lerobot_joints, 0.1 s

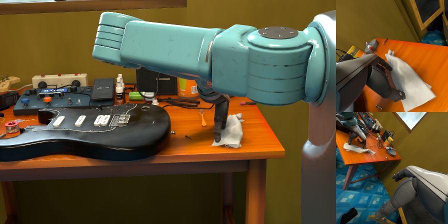R joints 111 46 -73 125 72 -82 54, 520 -120 200, 0 0 -100, 91 42 0, 96, tips 15 -12 123, 21 106 124, 4 106 125. L joints 116 56 -118 106 57 -39 52, 609 259 15, 1 0 -100, -96 28 -1, 49, tips 15 -3 125, 15 -90 126, 6 -44 74. Torso joints 128. Camera -482 396 453, 94 0 -33, -1 -100 -4
{"right_j1.pos": 110.6, "right_j2.pos": 46.0, "right_j3.pos": -73.3, "right_j4.pos": 124.9, "right_j5.pos": 72.0, "right_j6.pos": -82.2, "right_j7.pos": 53.7, "right_grip.pos": 100, "right_thumb_x.pos": 15.0, "right_thumb_y.pos": -12.0, "right_thumb_z.pos": 123.1, "right_index_x.pos": 21.2, "right_index_y.pos": 105.6, "right_index_z.pos": 124.3, "right_middle_x.pos": 4.0, "right_middle_y.pos": 106.3, "right_middle_z.pos": 125.3, "left_j1.pos": 116.0, "left_j2.pos": 56.2, "left_j3.pos": -118.4, "left_j4.pos": 105.7, "left_j5.pos": 57.2, "left_j6.pos": -39.3, "left_j7.pos": 51.8, "left_grip.pos": 51, "left_thumb_x.pos": 15.1, "left_thumb_y.pos": -2.9, "left_thumb_z.pos": 124.6, "left_index_x.pos": 15.2, "left_index_y.pos": -90.5, "left_index_z.pos": 125.7, "left_middle_x.pos": 6.5, "left_middle_y.pos": -43.8, "left_middle_z.pos": 73.7, "t1.pos": 127.9}

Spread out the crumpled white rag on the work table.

{"right_j1.pos": 110.6, "right_j2.pos": 46.0, "right_j3.pos": -73.3, "right_j4.pos": 124.9, "right_j5.pos": 72.0, "right_j6.pos": -82.2, "right_j7.pos": 53.8, "right_grip.pos": 100, "right_thumb_x.pos": 15.0, "right_thumb_y.pos": -12.0, "right_thumb_z.pos": 123.1, "right_index_x.pos": 21.2, "right_index_y.pos": 105.6, "right_index_z.pos": 124.3, "right_middle_x.pos": 4.0, "right_middle_y.pos": 106.3, "right_middle_z.pos": 125.3, "left_j1.pos": 116.0, "left_j2.pos": 56.2, "left_j3.pos": -118.4, "left_j4.pos": 105.7, "left_j5.pos": 57.2, "left_j6.pos": -39.3, "left_j7.pos": 51.8, "left_grip.pos": 37, "left_thumb_x.pos": 15.1, "left_thumb_y.pos": -13.9, "left_thumb_z.pos": 124.6, "left_index_x.pos": 15.2, "left_index_y.pos": -80.5, "left_index_z.pos": 125.7, "left_middle_x.pos": 6.5, "left_middle_y.pos": -43.8, "left_middle_z.pos": 70.7, "t1.pos": 127.9}
